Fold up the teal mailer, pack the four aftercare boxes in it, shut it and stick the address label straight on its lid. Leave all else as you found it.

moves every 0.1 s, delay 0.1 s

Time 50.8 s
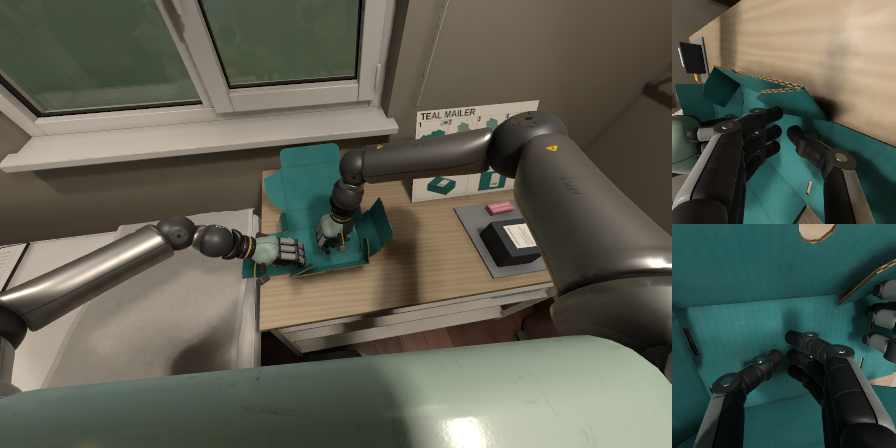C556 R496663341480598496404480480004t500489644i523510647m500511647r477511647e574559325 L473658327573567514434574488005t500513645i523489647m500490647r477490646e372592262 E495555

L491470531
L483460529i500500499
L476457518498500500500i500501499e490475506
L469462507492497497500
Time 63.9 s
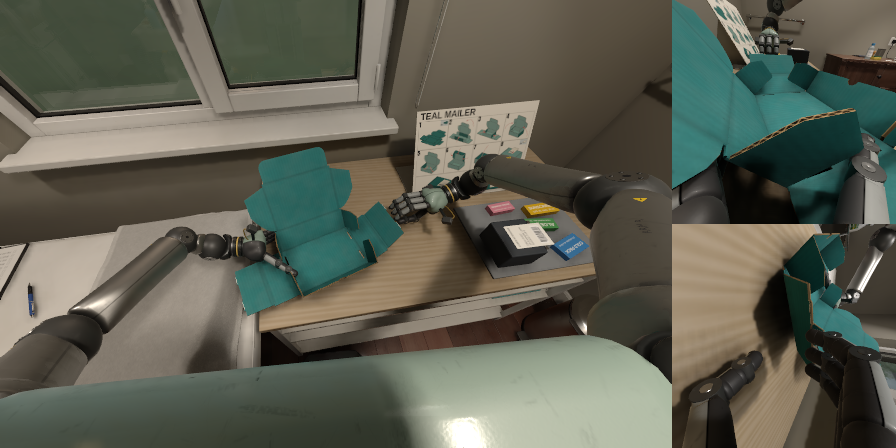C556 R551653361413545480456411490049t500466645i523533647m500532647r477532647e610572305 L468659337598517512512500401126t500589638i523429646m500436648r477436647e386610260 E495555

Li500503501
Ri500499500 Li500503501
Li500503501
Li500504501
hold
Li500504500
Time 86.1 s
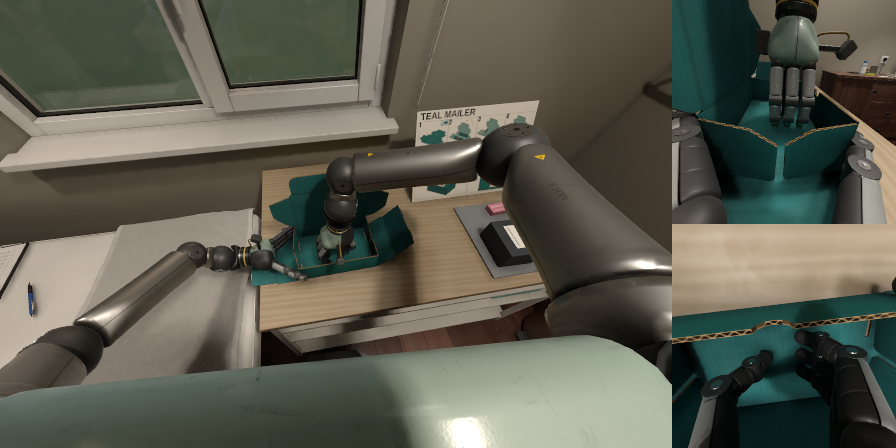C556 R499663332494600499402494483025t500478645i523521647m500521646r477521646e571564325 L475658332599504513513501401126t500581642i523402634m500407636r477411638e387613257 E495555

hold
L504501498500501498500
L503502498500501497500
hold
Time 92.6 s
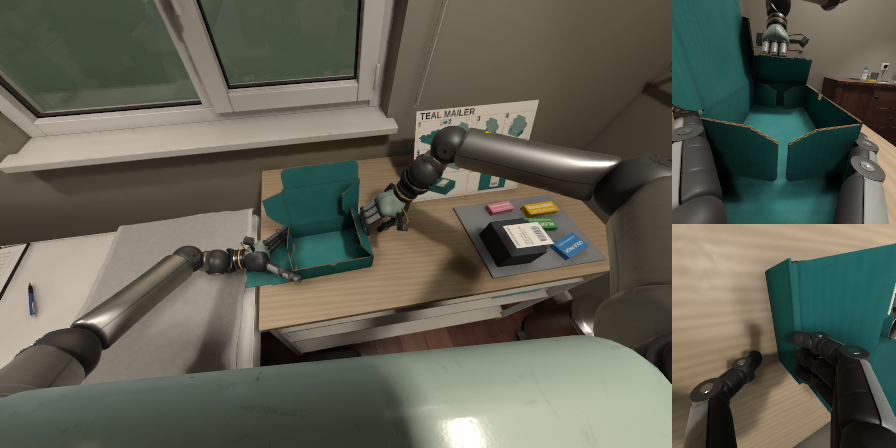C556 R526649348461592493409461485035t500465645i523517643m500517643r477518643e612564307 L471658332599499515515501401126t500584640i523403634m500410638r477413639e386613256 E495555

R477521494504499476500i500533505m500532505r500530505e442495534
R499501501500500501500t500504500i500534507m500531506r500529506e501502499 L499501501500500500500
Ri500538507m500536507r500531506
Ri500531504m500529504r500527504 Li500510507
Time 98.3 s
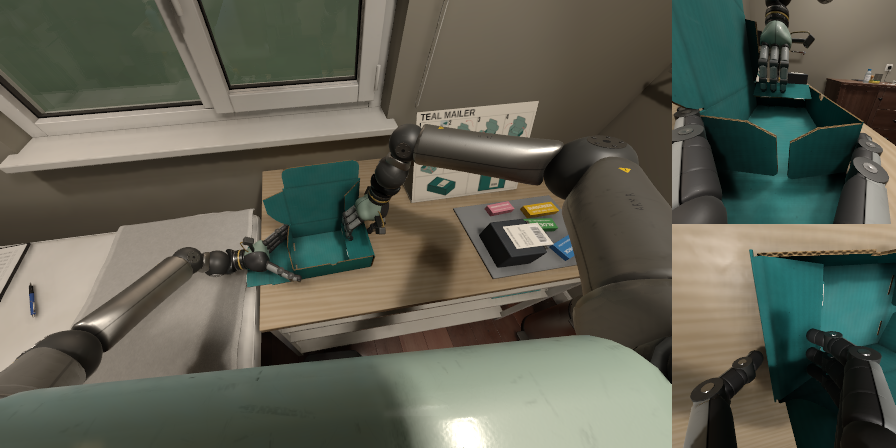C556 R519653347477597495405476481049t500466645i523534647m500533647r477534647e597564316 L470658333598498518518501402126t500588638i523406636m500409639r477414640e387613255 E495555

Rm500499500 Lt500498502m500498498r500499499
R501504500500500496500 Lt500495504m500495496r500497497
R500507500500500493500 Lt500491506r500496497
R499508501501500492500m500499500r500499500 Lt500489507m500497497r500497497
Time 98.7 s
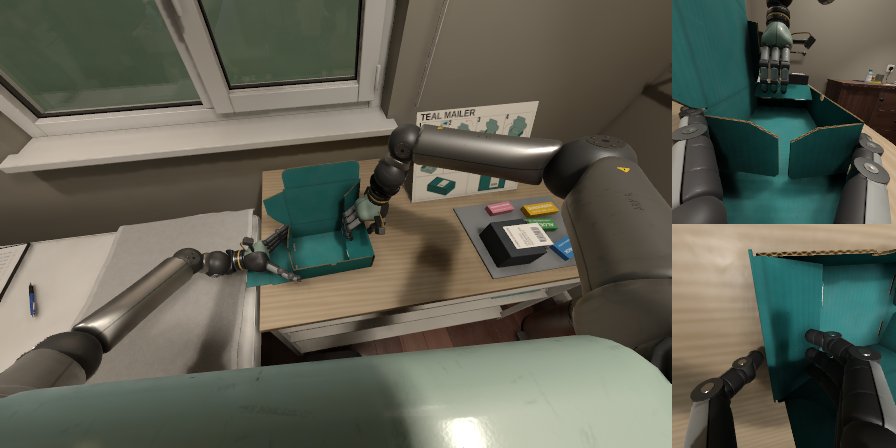C556 R518653347478598495404478481049t500466645i523532646m500533647r477533647e596564317 L470658333598497518518501402126t500587638i523407637m500409638r477414639e387614255 E495555

R498507501501500492500 Lt500488507m500501501r500499500
R500505500501500494500 Lt500488507m500503502r500502501
R501503500 Lt500489506
hold
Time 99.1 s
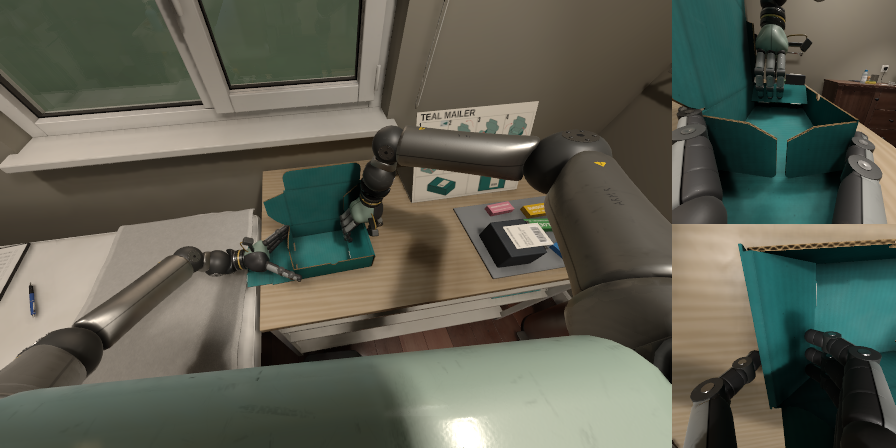C556 R518655348488599497403487480048t500466645i523532646m500532647r477532647e590563320 L471658333599497515516501401126t500584641i523406637m500407637r477412638e387613257 E495555

Lt500502498r500502502
Rt500501500 Lt500507495m500502501r500504504
R502503500t500505500i500500501 Lt500509493m500503501r500505504
R503504500500500498500t500506500 Lt500507494r500508505
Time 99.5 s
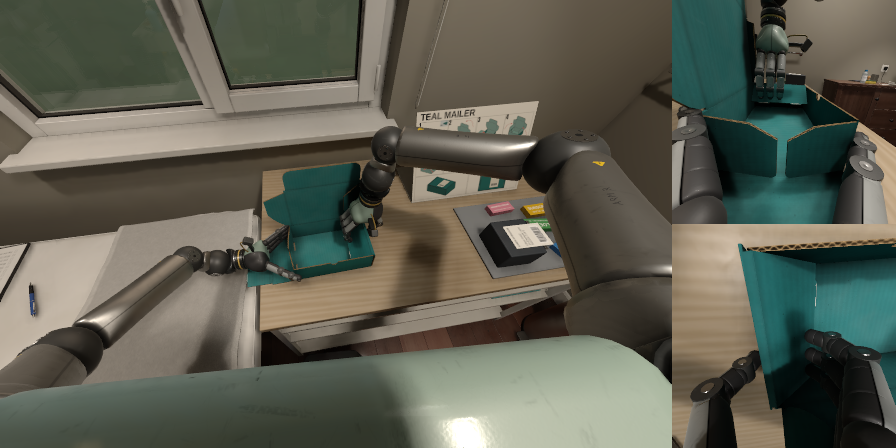C556 R518656348488599497403488480048t500466645i523532646m500532647r477532647e589563320 L470658333599497516516501401126t500586640i523406637m500409638r477412639e387613256 E495555

R504505500t500506500 Lt500499499m500499500r500509504
R504505500t500506500 Lt500495503r500507503
R504505500t500506500 Lt500494504r500504501
R504505500t500502499i500498499m500499500r500499500
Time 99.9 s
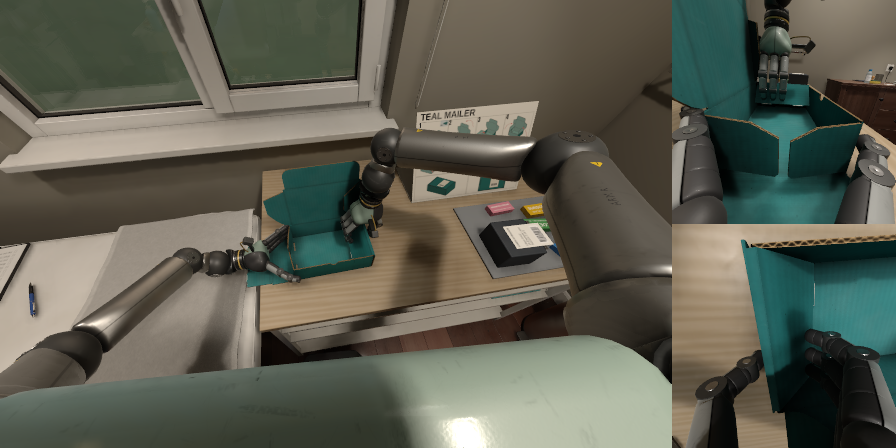C556 R519657348489599498403489480042t500472645i523532647m500532647r477532647e589564320 L470658333598497518518501402126t500589636i523408638m500409638r477416641e387614255 E495555

R504505500499500498500t500505498i500495499m500496499r500496499
R504505500t500505498i500494499m500495499r500495499 Lt500496503r500498499
R504504500i500496500m500496500r500497500 Lt500493505r500497499
R504503500r500498500 Lt500490507r500496499
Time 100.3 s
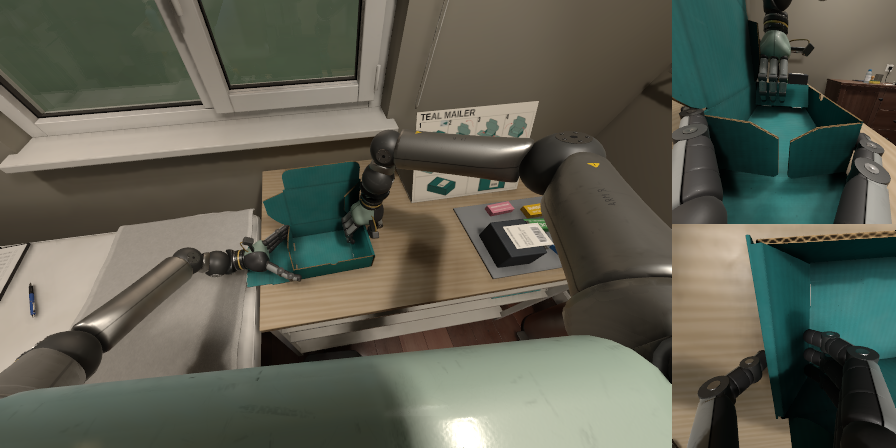C556 R520658348490599497403490480036t500476644i523530646m500530646r477530646e589564320 L470658333598497518518501402126t500586638i523408638m500409638r477415640e387613255 E495555

R504502500t500503500i500498500r500498500 Lt500489507
R503502500i500497500m500498500 Lt500488507r500501501
R503502500t500503500m500497500r500497500 Lt500490505m500499499r500504502
R503502500t500504499i500497499r500497500
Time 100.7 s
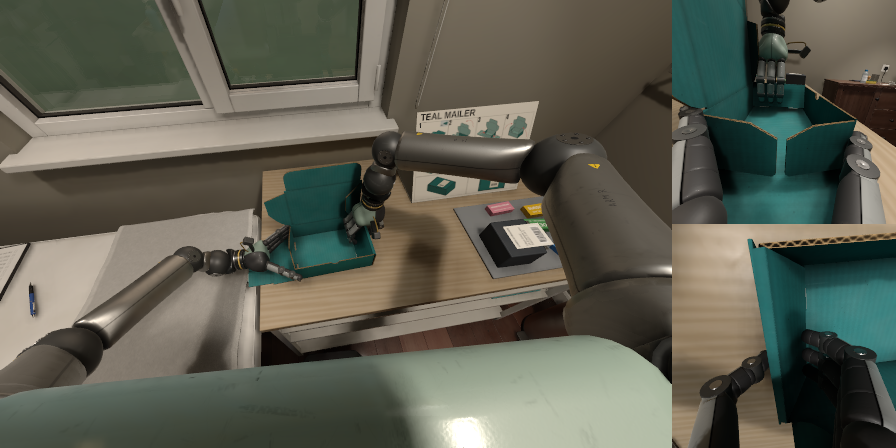C556 R521659348491600497402490480032t500479644i523528646m500528646r477529646e589565320 L471658333599497516516501401126t500583642i523407637m500409638r477410638e387613257 E495555

Rt500505499i500496500m500496500r500496500 Lt500504497m500501501
R502500500t500506498i500496499m500496499r500496499 Lt500509494
Rt500506498i500495499m500495499r500495499 Lt500511491
R502499500t500507498i500495499m500495499r500495499 Lt500511491m500501500r500504501
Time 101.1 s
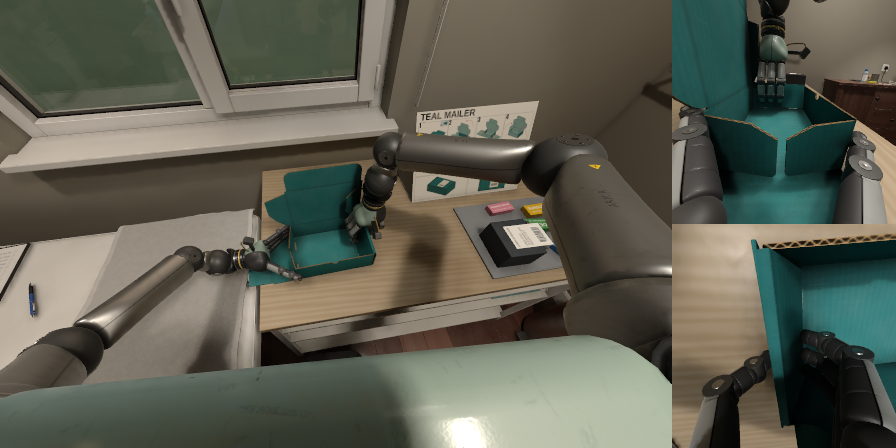C556 R522660348491600497402490480027t500482643i523526646m500526647r477526646e590565319 L471658333599497516516502401126t500585640i523407638m500408638r477412639e387613256 E495555

R502499500i500495499m500495499r500495499 Lt500505496
R502498500t500507498i500495499m500495499r500495499 Lt500497503
Rt500507498i500494499m500494499r500494499 Lt500492506r500504502
Rt500508498i500494499m500494499r500494499
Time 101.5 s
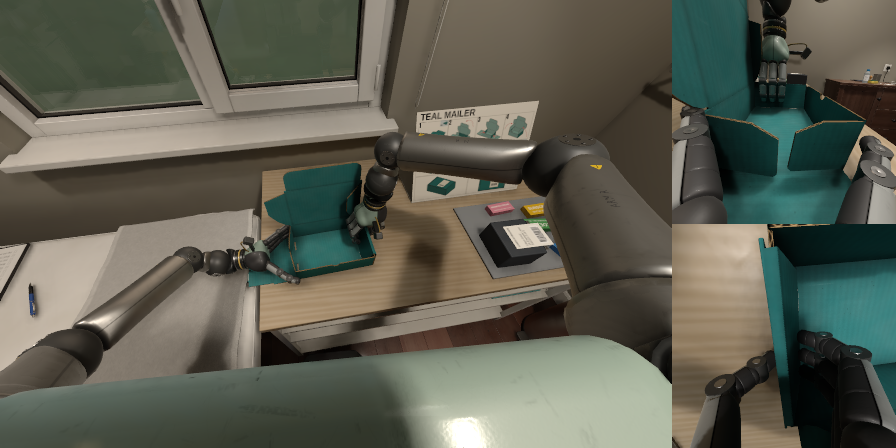C556 R522660348491600497403490480020t500485643i523523646m500523646r477523646e590565319 L471658333599497517517502401126t500593634i523408638m500410638r477414639e387613256 E495555

Rt500508498i500494499m500494499r500494499
R500499500t500509497i500494499m500494499r500495499 Lt500496503r500500501
Rt500510496i500494499m500494499r500494499 Lt500493504
Rt500511496 Lt500490506
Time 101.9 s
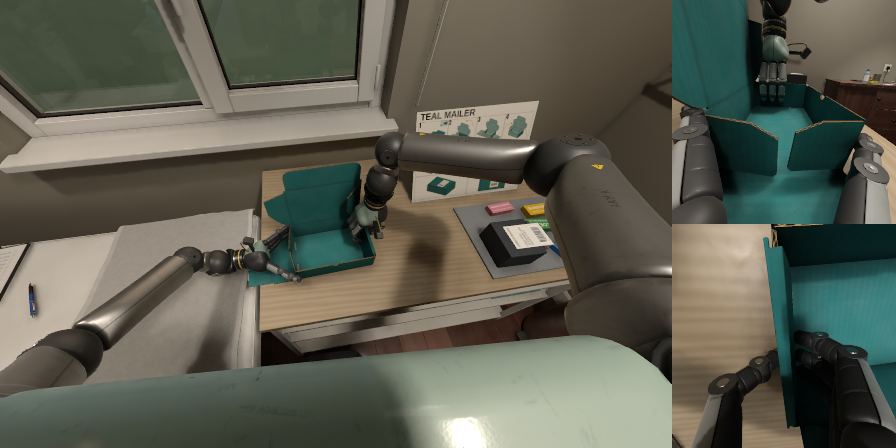C556 R522660348491600497402491480014t500488643i523519646m500519646r477520645e590565319 L470658333599497517517502401126t500588638i523408638m500410638r477414639e387613256 E495555

R500497499t500512495i500493498m500493498r500493499 Lt500488506r500503502
R500496499t500513494i500493498m500493498 Lt500488506r500505503
R499496499t500514494i500493498m500492498r500493498 Lr500507504
Rt500515494i500493498r500493498 Lt500492504r500509504
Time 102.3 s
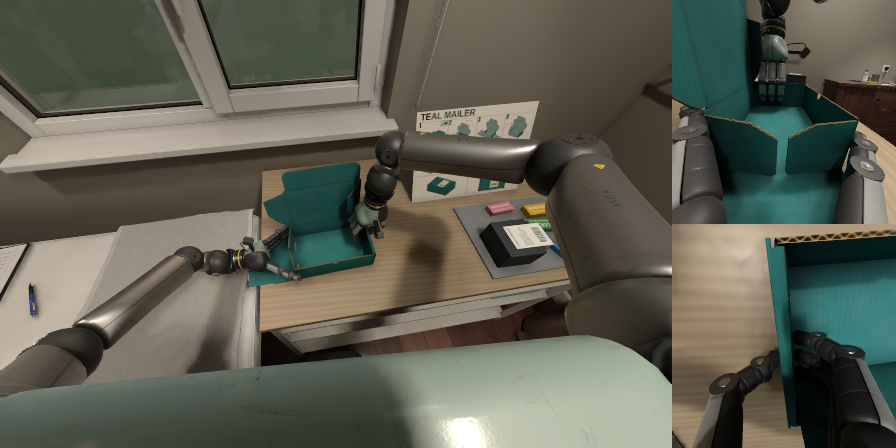C556 R523659348491600497402491480011t500489643i523517646m500517646r477518646e591564319 L470658333599497516516502401126t500582641i523407637m500409638r477413639e387613256 E495555

R499498500t500516493i500493498m500493498r500493498
R499498499t500517492i500493498m500493497r500493498 Lt500503498r500501500
R498498499t500517492i500492498m500492498r500493498 Lt500506497r500501501
Rt500517492m500492498r500492498 Lt500507496r500502501
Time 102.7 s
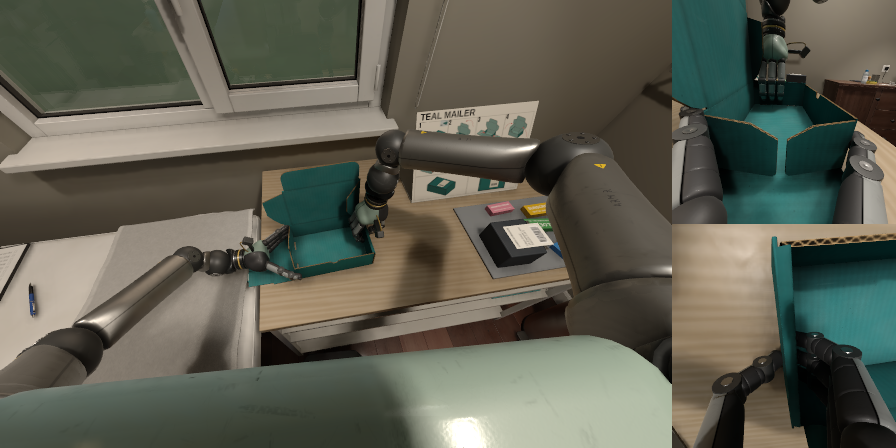C556 R523659348491600497402491480005t500492642i523514645m500514645r477514645e591564319 L470658333599497516516502401126t500582641i523407637m500409638r477414639e387613256 E495555

Rt500518491i500492497m500492497r500492497 Lt500506497r500504502
Ri500491497m500491497r500491497 Lt500499500r500505502
Lt500497502r500505503
Ri500492497m500492497r500492497
R499501499499500506500t500515493i500494498m500494498r500494498 Lt500501500i500501501r500501501
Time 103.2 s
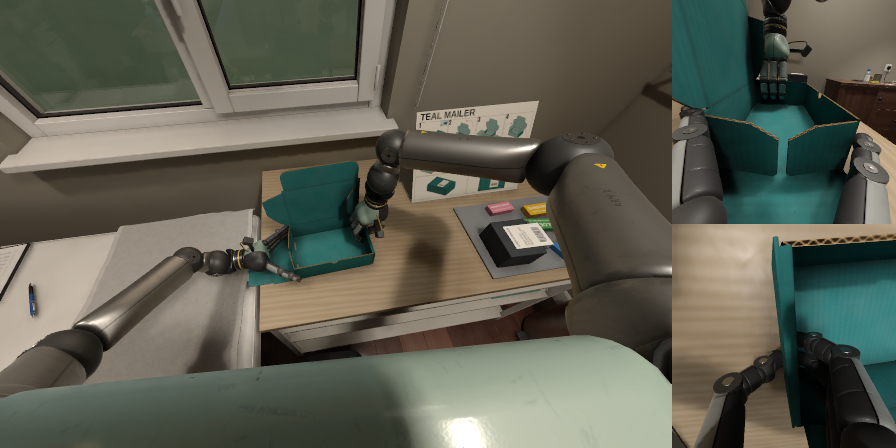C556 R523658348491600497402491480004t500492643i523513645m500513646r477514645e591564319 L470658333598497517517502401126t500587639i523408638m500409638r477415639e387613256 E495555

R500503500498500513500t500512494i500495498m500495498r500495498 Lt500503498i500499500r500500499
R502504500497501518500t500511495i500496498m500496498r500496498 L502503496500502498500t500503498m500499499r500499499
R503505500496501519500t500510496i500497499r500496499e529508483 L502502496499502501500t500502498m500498499
R503505500496500519500t500509497e525510483 L501501497499501503500t500502498r500499499
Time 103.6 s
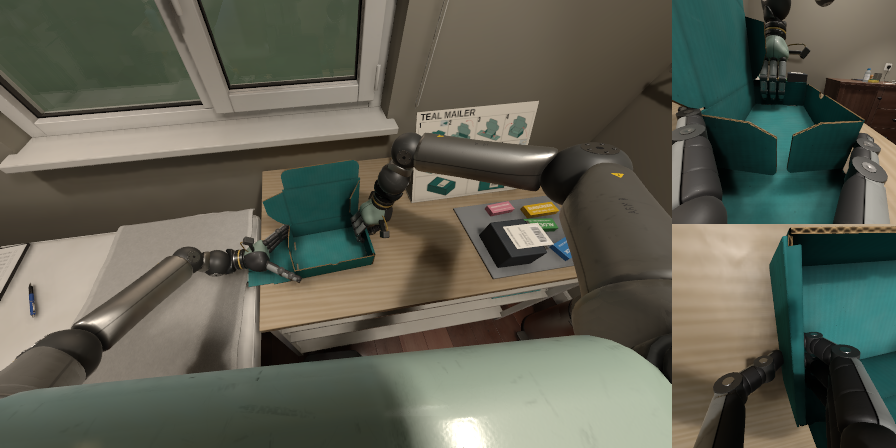C556 R523660348476597494405475481005t500492643i523514646m500514646r477514646e599567314 L470658333599498517517502401126t500589638i523406636m500409638r477413638e387613255 E495555

R503504500496500519500t500507497m500495498e521512484 L500500497499501505500t500502498r500498498
R502504499497500513500i500495498 L492498495498499507500t500505496i500501500m500498498r500494496
R501503499499500506500t500505498r500493497 L480496491497496508500t500506495i500495496m500494495r500492495
Rt500504499 L472495490497494509500t500506495i500492493m500493494r500494497
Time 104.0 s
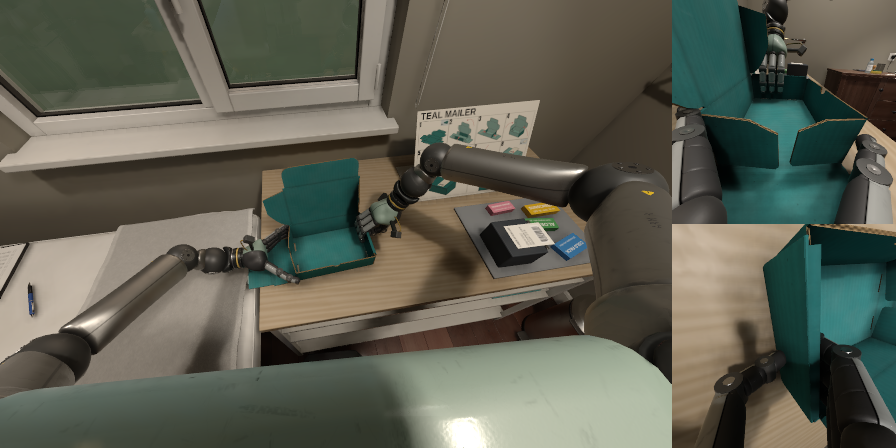C556 R524660349453588489414452483005t500494642i523516646m500516646r477517647e608570308 L469658332598508517517501401126t500591636i523406637m500407636r477411636e383611252 E495555

L471495490498494509500t500505495i500493493m500493494
L481496494499496506500t500502497i500494494
L492498497m500497498
Rt500503500r500492497 Li500496496m500498499
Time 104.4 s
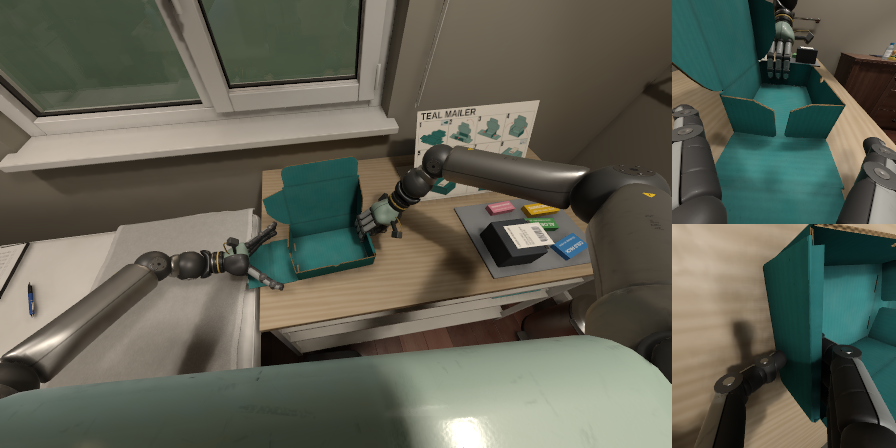C556 R524660349452587489415451483005t500494642i523516647m500517646r477517647e609570308 L458657329595520525525500403126t500596631i523403634m500400630r477404633e375606242 E495555

Li500496495m500499499
hold
Lt500500501
hold
L500500499m500501500
Lm500501501
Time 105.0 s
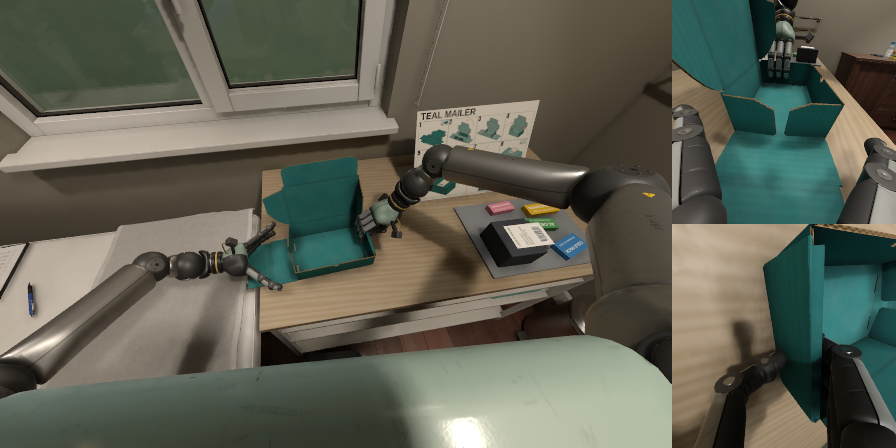C556 R524660349452587489415451483005t500494642i523516647m500517646r477517647e609570308 L458656328595520525525500403126t500597630i523403634m500399629r477405633e375606242 E495555

Lm500501501
Lm500501501
Rt500502500m500492497r500491496 Li500494495m500503502
Lt500495505i500497498r500502503
Lt500494505i500505503m500506504r500505503
Rt500501500 Lt500490507i500507505m500507504r500507504
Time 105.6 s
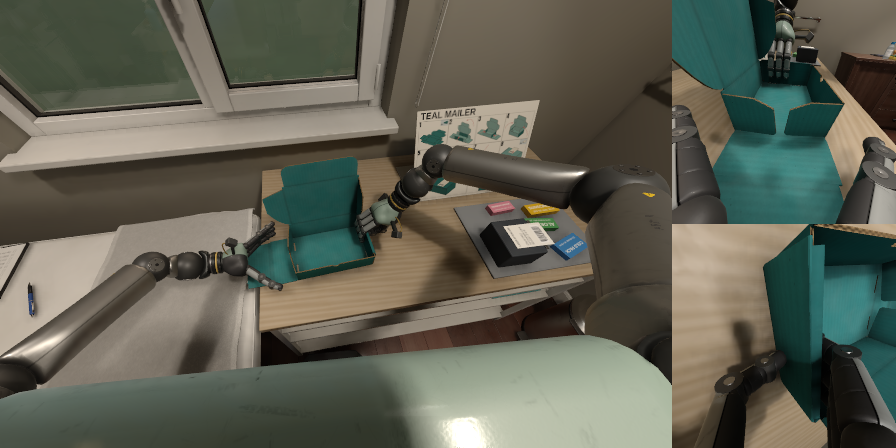C556 R524660349452587489415451483005t500494642i523516647m500517646r477517647e609570308 L458657328595520525525500403126t500595633i523400632m500402632r477405634e375606242 E495555

Lt500493505i500507505m500507505r500507505
Lt500490506i500507504m500507504r500507504
Lt500490506i500507504m500507504r500507504
Lt500489506i500507504m500507504r500507504
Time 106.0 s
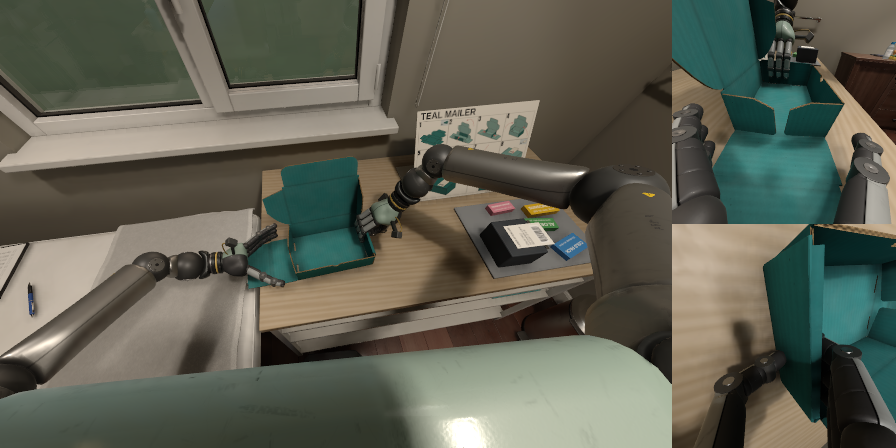C556 R524660349452587489415450483005t500494642i523516646m500516646r477517646e609570308 L458657328595520525525500403126t500585639i523410638m500411637r477414640e375606242 E495555

Lt500489506i500507504m500507504r500507504
Lt500489506i500507504m500507504r500507504
Lt500489505i500507503m500507503r500508503
Lt500489504i500508503m500507503r500508503
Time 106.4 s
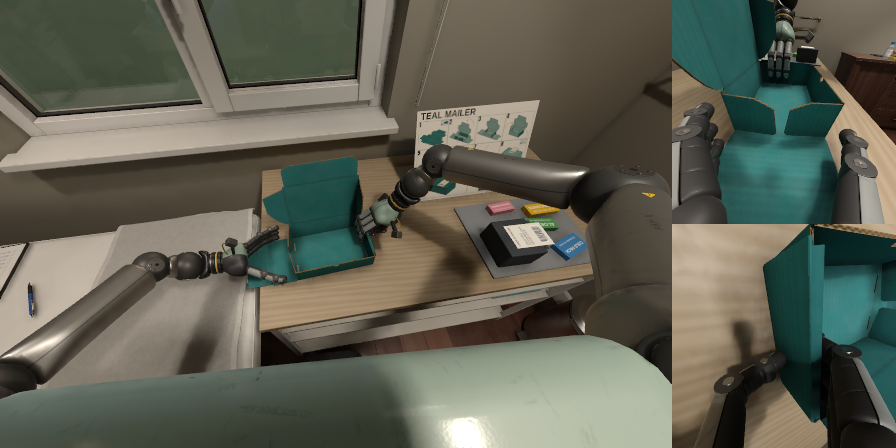C556 R524660349452587489415450483005t500494642i523516646m500516646r477517646e609570308 L458657328595520525525500403126t500574646i523418643m500419642r477422644e375606242 E495555

Lt500489504i500508503m500508503r500508503
Lt500488504i500508503m500508503r500508503
L500496499502501501500t500488504i500508503m500508503r500508503
L499487496509505505500t500488503i500508502m500508502r500508502
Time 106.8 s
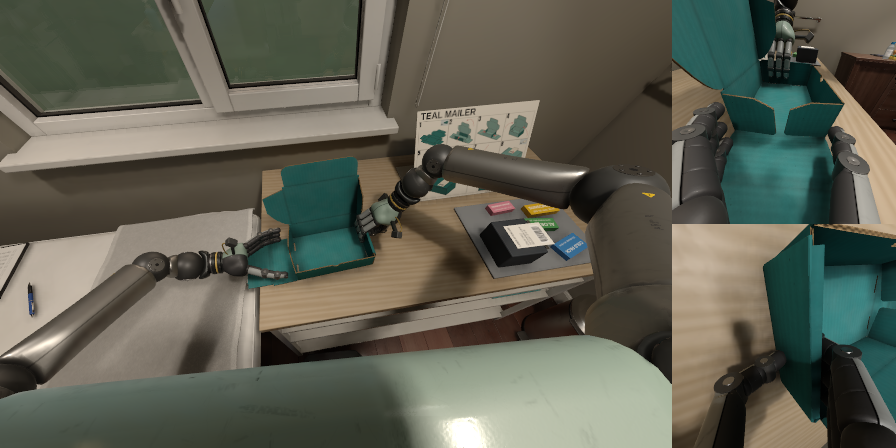C556 R524660349452587489415450483005t500494642i523516646m500516646r477517646e609570308 L458657328595520525525500403116t500562651i523427646m500428645r477431648e375606242 E495555

L498477493517509509500t500489502i500508502m500508502r500508502
L498468491524513513500t500491502i500508502m500508502r500508502
L499466490527515515500t500492501i500508502m500508502r500508502
L503467491528517516500t500494501i500508502m500508502r500508502
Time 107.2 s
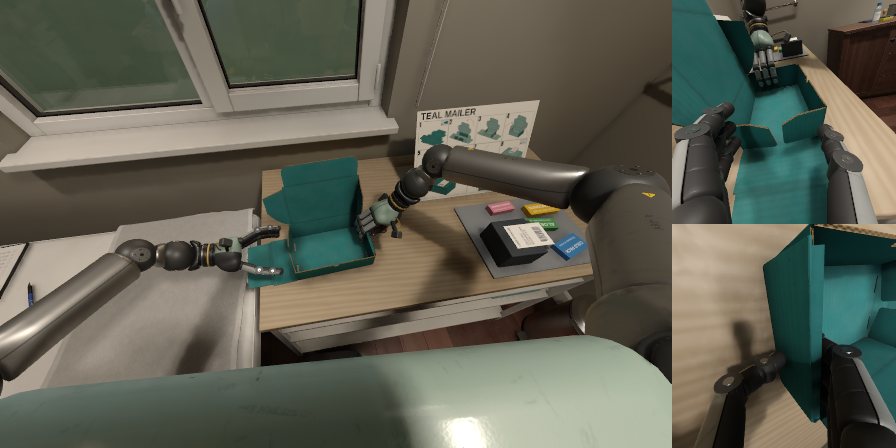C556 R524660349452587489415450483005t500494642i523516646m500516646r477517646e609570308 L457646325594529517508530405095t500550653i523437649m500437648r477441650e370598242 E495555

L512472493528518516500i500508501m500508501r500508501
L524482497527517517500t500496500i500508501m500508501r500508501
L535491499526517519500t500497500i500508501m500508501r500508501
L540494501526517519500i500508501m500508501r500508501
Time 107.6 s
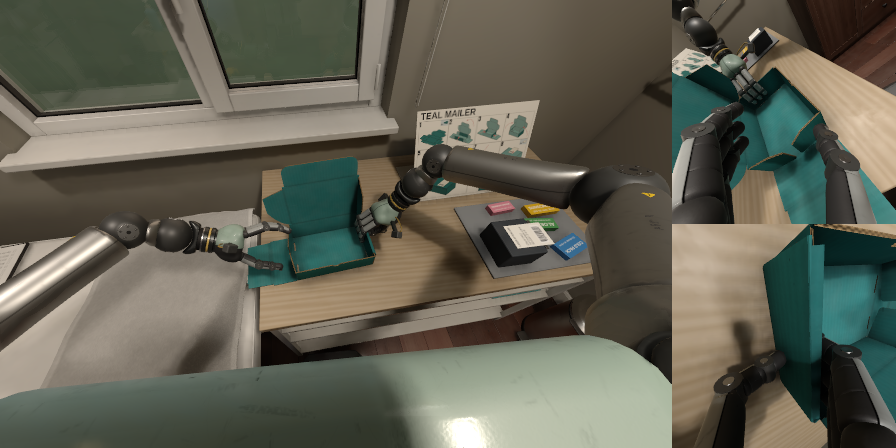C556 R524660349452587489415451483005t500494642i523516646m500516646r477517646e609570308 L464637323588547510474563427081t500545654i523446650m500447649r477450652e366590248 E495555

L540494501525517519500t500497500i500508501m500508501r500508501
L540495501525517519500i500508500m500508500r500508500
L543496502524516520500t500497499i500508500m500508500r500508500
Rt500501501i500493498r500490496 L550501504517513521500t500497500i500508500m500508500r500508500e544504560
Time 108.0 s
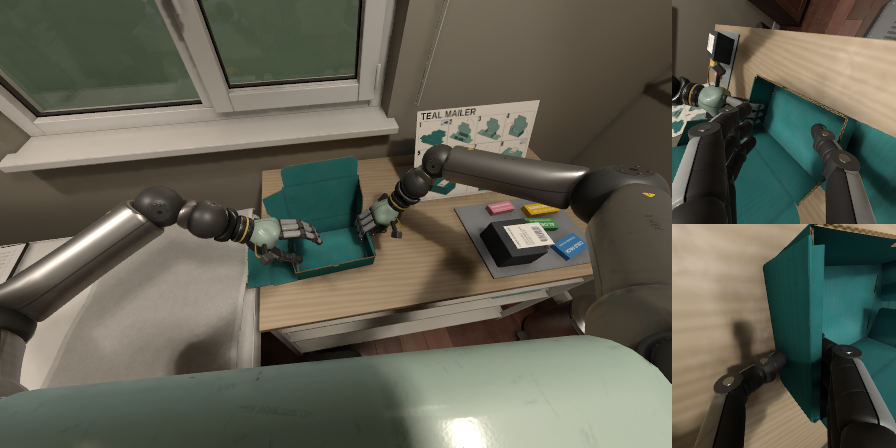C556 R524660349452587489415450483005t500494642i523516646m500516646r477517646e609570308 L481635324573567511439571465069t500543654i523456651m500456650r477459653e373593263 E495555

L558505507510509521500t500496500i500508500m500508500r500508500e559497571
L560508510503505519500t500495499i500508499m500508499r500508499e566478575
L556509510498501517500i500508499m500508499r500508499e567462569
L546508510497499515500t500496499i500508499m500508499r500508499e563458555
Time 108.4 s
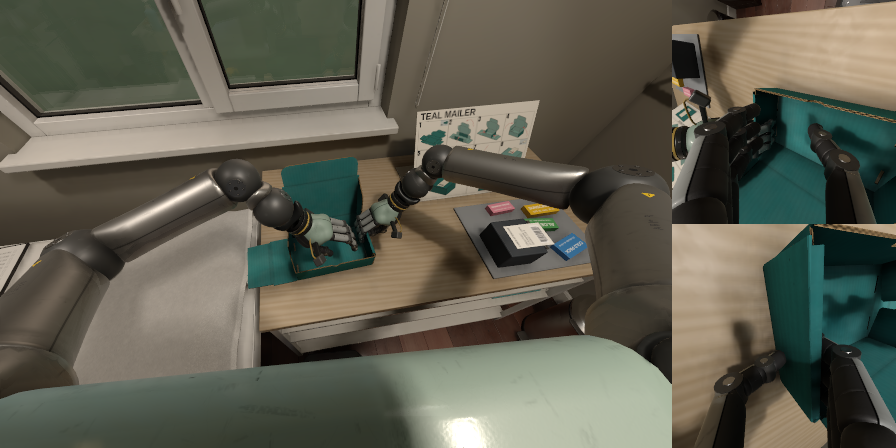C556 R524660349452587489415450483005t500494642i523516647m500516646r477517646e608570308 L505639327552585511417553482055t500538653i523465651m500465650r477469652e396590291 E495555

L533506506498500511500t500495499i500508499m500508499r500508499e550466535
L516503502499500506500t500495499i500508499m500508499r500507499e526483516
L504500500t500495499i500508499m500507499r500505499e507496504
Lt500495499i500508499m500507499
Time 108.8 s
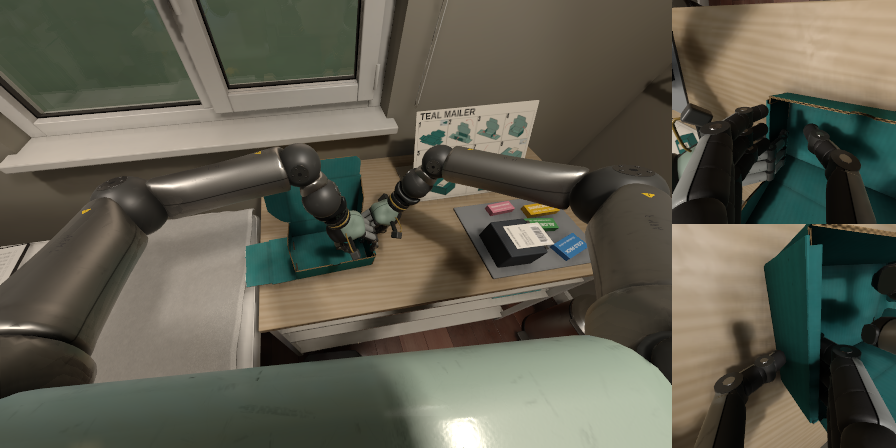C556 R523660349451587489415450483005t500494642i523516647m500516646r477517646e608570307 L516642330539591509411541480040t500533652i523474650m500475648r477477651e416576308 E495555

Lt500495499i500508499m500506499r500502499
Lt500495498i500506498m500506499r500502499
Lt500488496i500510498m500511499r500511496
L503503501t500487494i500504498m500506499r500507496
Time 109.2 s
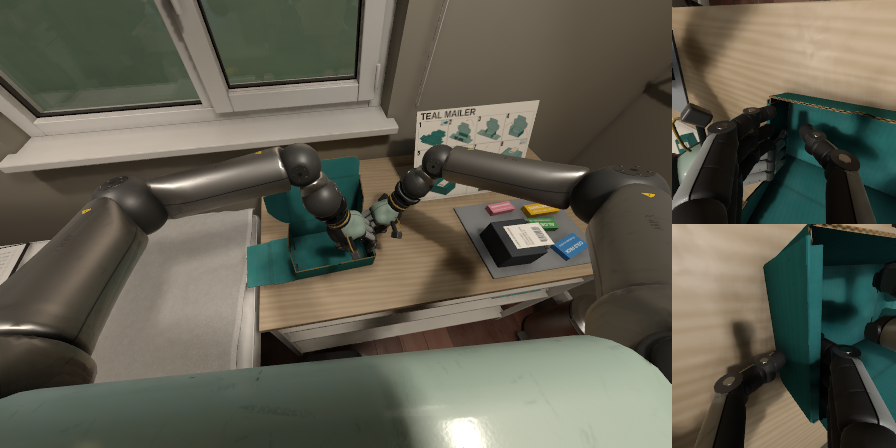C556 R524660349451587489415450483005t500493642i523515647m500516646r477517646e608570307 L517641330540591509411541480027t500527651i523483648m500482647r477480650e417577308 E495555

L507507503500499500500t500491495i500501499m500502499r500503497
L509509503
L508509503m500498500r500498500
L505509502
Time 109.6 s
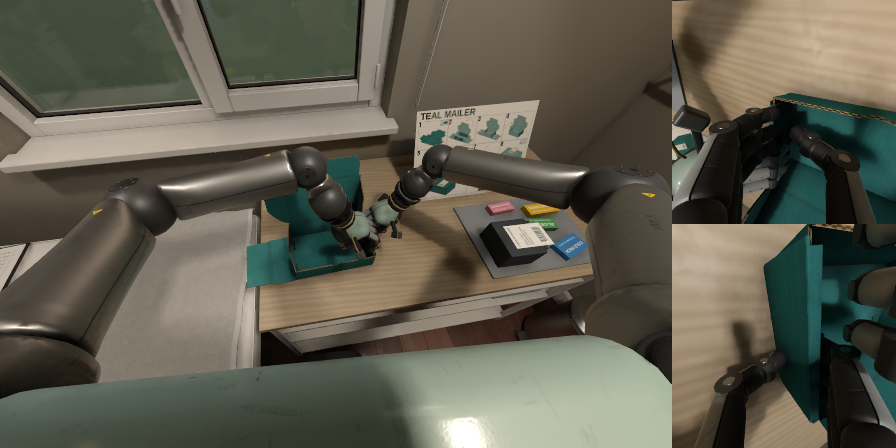C556 R524660349451587489415450483005t500493642i523515647m500516646r477517646e608570307 L520645331540591510411541479013t500516645i523486647m500486646r477486646e419578308 E495555

L501509500
L498508499
L497507499
L497505499500499500500
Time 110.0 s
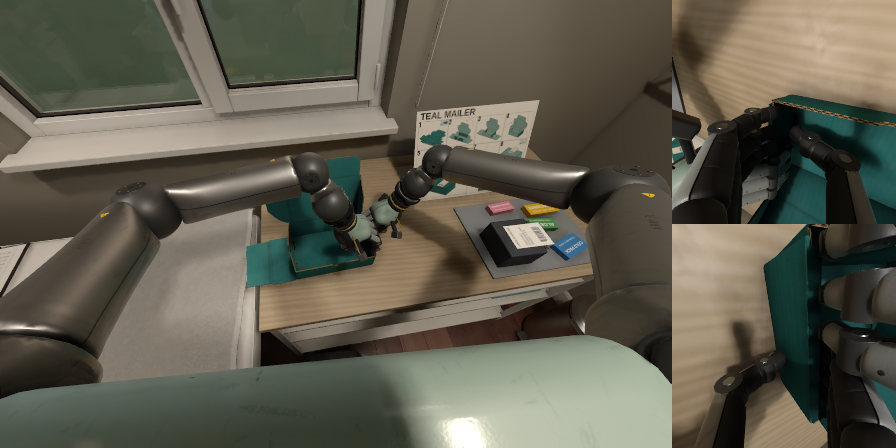C556 R524660349451587489415450483005t500493642i523515647m500516646r477517646e608570308 L521648332540591510411542479014t500516645i523485647m500485646r477485646e421580308 E495555

L499500499
L500498500
L501498500m500501500
L500501499
